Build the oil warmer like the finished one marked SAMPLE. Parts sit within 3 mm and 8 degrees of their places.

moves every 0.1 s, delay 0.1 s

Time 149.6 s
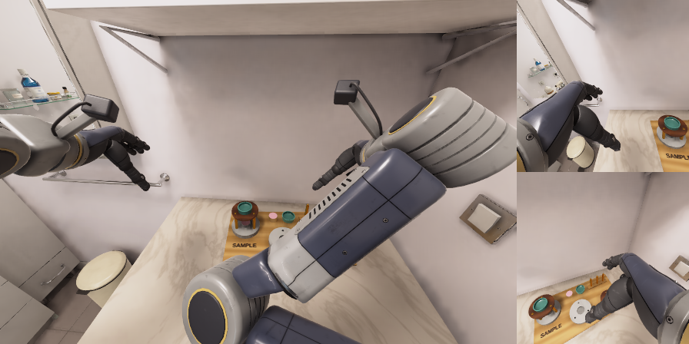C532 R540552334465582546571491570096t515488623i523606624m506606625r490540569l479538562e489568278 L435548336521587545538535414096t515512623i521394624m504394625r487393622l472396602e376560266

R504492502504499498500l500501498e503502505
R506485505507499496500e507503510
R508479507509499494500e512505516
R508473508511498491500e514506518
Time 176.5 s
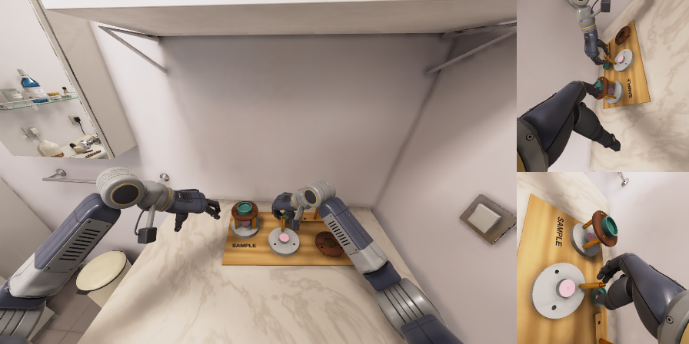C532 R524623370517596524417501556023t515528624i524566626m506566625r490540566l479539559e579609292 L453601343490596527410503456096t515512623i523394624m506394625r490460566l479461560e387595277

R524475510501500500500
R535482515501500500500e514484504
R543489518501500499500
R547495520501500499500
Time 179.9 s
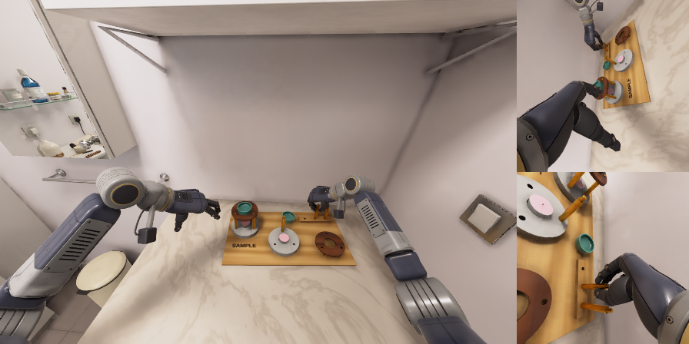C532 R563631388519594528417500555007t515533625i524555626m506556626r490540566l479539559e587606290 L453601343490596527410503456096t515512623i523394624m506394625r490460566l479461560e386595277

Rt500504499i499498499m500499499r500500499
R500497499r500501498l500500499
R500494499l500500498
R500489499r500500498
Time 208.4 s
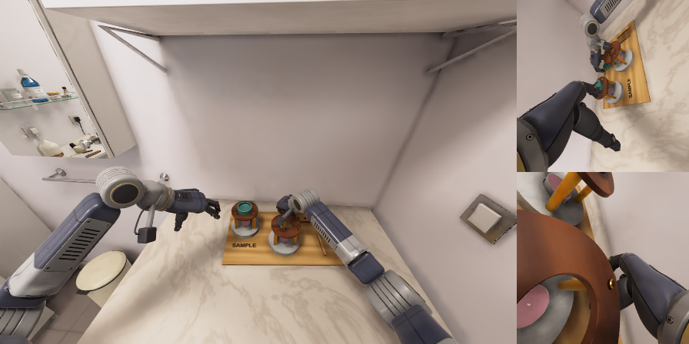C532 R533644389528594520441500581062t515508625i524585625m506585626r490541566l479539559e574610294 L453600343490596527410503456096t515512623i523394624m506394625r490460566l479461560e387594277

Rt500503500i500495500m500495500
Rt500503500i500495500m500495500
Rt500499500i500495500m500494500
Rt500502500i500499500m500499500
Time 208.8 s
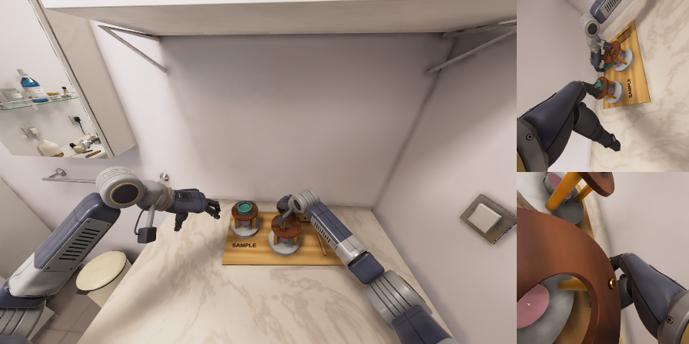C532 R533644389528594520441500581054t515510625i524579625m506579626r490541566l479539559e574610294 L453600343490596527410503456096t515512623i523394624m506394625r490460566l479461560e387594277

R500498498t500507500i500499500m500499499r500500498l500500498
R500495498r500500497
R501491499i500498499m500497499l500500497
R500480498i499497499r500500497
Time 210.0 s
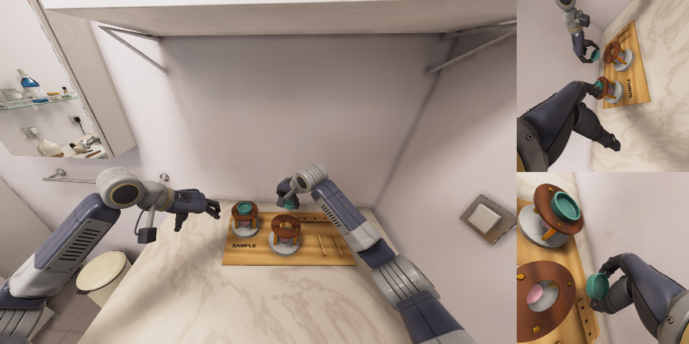C532 R529614378527594520441500581053t515511625i524579625m506579625r490541559l479540553e578603297 L453601343490596527410503456096t515512623i523394624m506394625r490460566l479461560e387595277

R488499455
R491504463
R493508474
R496509486
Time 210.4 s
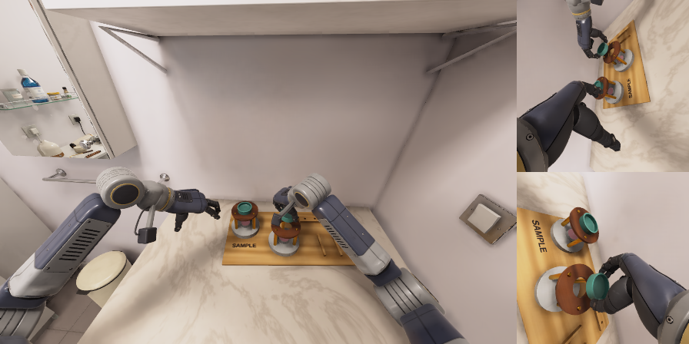C532 R525614362527594520441500581053t515511625i524579625m506579625r490542559l479540553e579608293 L453601343490596527410503456096t515512623i523394624m506394625r490460566l479461560e387595277

R499507495
R501503499e503499500
R501501499
hold
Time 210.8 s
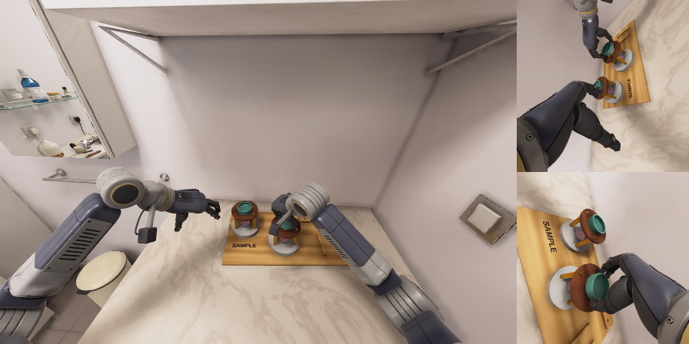C532 R524617359528594520441500581053t515511625i524579625m506579625r490542559l479540553e579610291 L453601343490596527410503456096t515512623i523394624m506394625r490460566l479461560e387595277

hold
hold
R500500500
hold
R499501500
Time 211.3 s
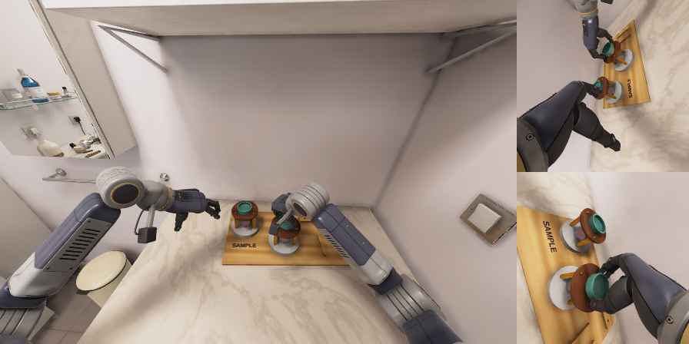C532 R524617359528594520441500581053t515511625i524579625m506579625r490542559l479540553e580610292 L453601343490596527410503456096t515512623i523394624m506394625r490460566l479461560e387595277

R499503500
R500505500
R501505499
R501504499
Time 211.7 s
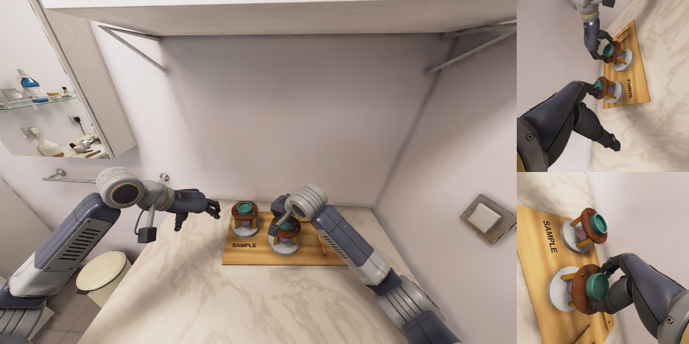C532 R523619360528594520441500581053t515511625i524579625m506579625r490542559l479540553e579610291 L453601343490596527410503456096t515512623i523394624m506394625r490460566l479461560e387595277

R501503499
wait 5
Rt500503500i500499500m500498500
Rt500499500i500499500m500499500
Rt500498500i500502500m500502500
Rt500497500i500503500m500503500
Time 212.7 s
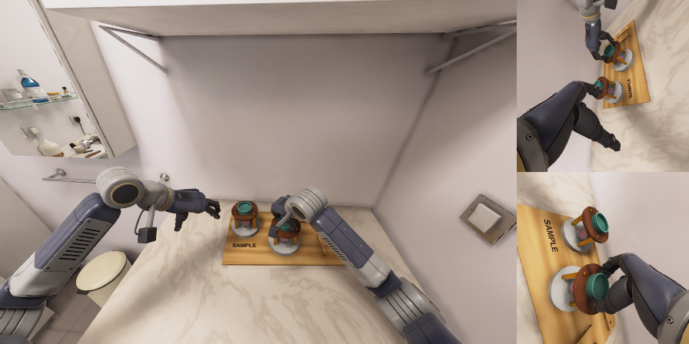C532 R523620360527594520441500581054t515510625i524579625m506579625r490542559l479540553e579611290 L453601343490596527410503456096t515512623i523394624m506394625r490460566l479461560e387595278

Rt500497500i500505500m500505500
Rt500496500i500508500m500507500r500500502l500500502
Rt500498500i500509500r500498503l500499502
Ri500507500r500498503l501498503
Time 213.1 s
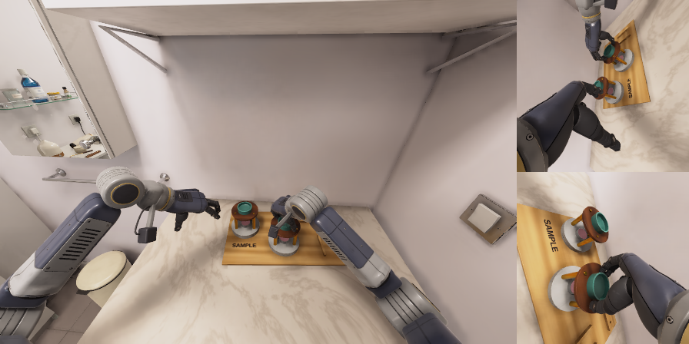C532 R523620360527594520441500581062t515507625i524584625m506584625r490541559l479540554e579611290 L453601343490596527410503456096t515512623i523394624m506394625r490460566l479461560e387595278

R501498499i500505500r500498503l501499503
R501494499r500500502l501499502
R506487499i500499500r500500502l500500502
R515481500501499500500i500497500r500500502
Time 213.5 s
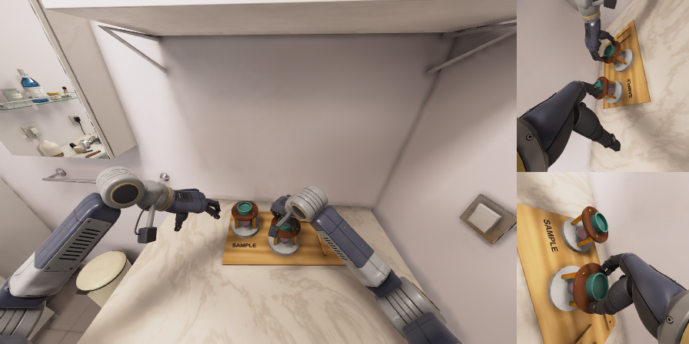C532 R524618360527594520441500581068t515506625i524591625m506588625r490539564l479538557e580610291 L453601343490596527410503456096t515512623i523394624m506394625r490460566l479461560e387595277

R528477502501498500500t500490499i500507500m500511500r500500502
R539474503501497501500t500482498i500513500m500519500l500501501
R547477504501497501500r500501501
R550482504501497501500i500506500
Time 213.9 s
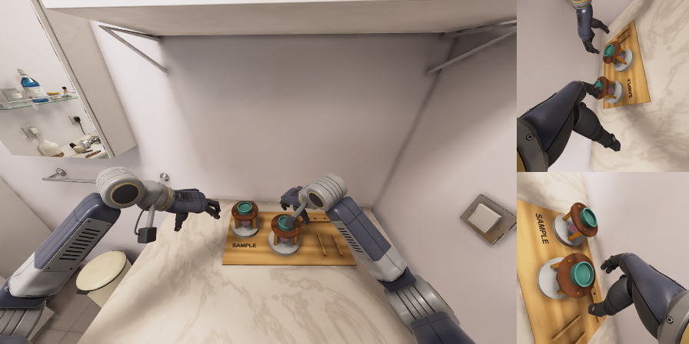C532 R534610361527594522439499579085t515497624i524598625m506598626r490539565l479539559e585608290 L453601343490596527410503456096t515512623i523394624m506394625r490460566l479461560e387595277

R551489505501497501500i500504499e523496486
R550495505501497501500e521498484
R543498504500497501500
R529499502500498500500
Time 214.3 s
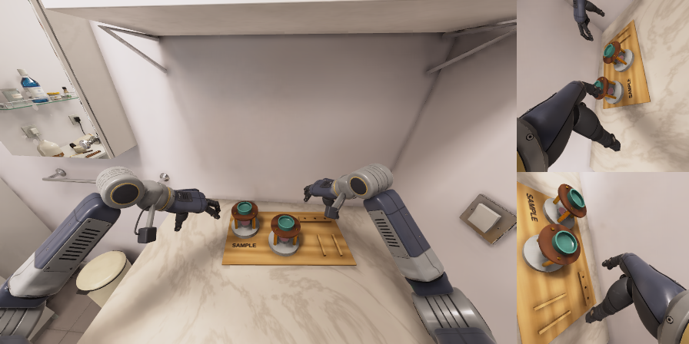C532 R558604364524594524435497576096t515488623i524604625m506606625r490540566l479539559e596606283 L453601343490596527410503456096t515512623i523394624m506394625r490460566l479461560e386595277

R516500500
hold
R501499499
hold
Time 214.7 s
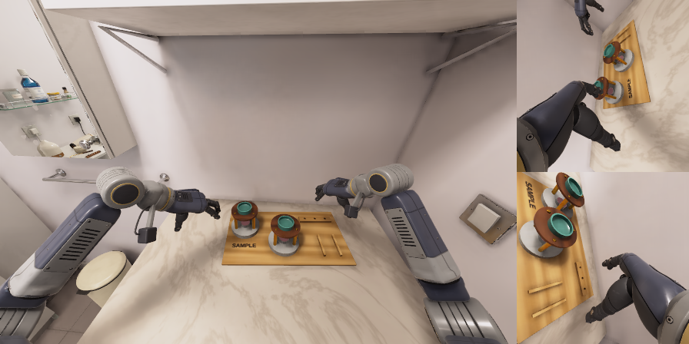C532 R564605364524594525434497575096t515488623i524604625m506606625r490540566l479539559e597606282 L453601343490596527410503456096t515512623i523394624m506394625r490460566l479461560e386595277

hold
R500500499
hold
hold
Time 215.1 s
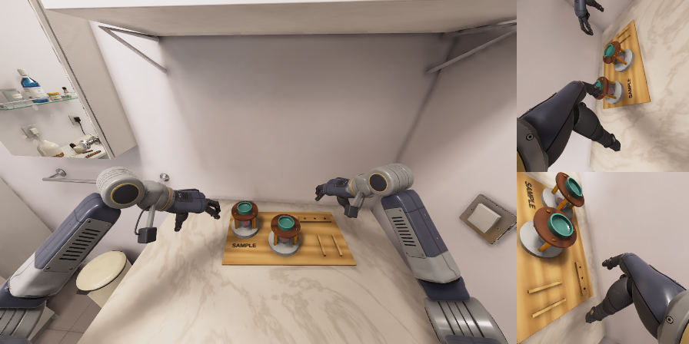C532 R564604364524594525434497575096t515488623i524604625m506606625r490540566l479539559e597606282 L453601343490596527410503456096t515512623i523394624m506394625r490460566l479461560e386595277

hold
hold
hold
hold
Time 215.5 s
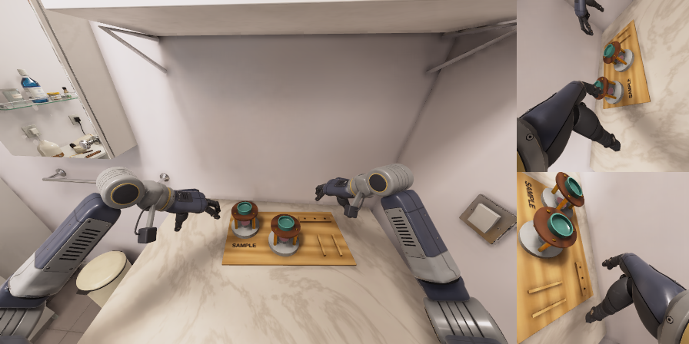C532 R564605364524594525434497575096t515488623i524604625m506606625r490540566l479539559e597606282 L453601343490596527410503456096t515512623i523394624m506394625r490460566l479461560e386595277

hold
hold
hold
hold
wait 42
done
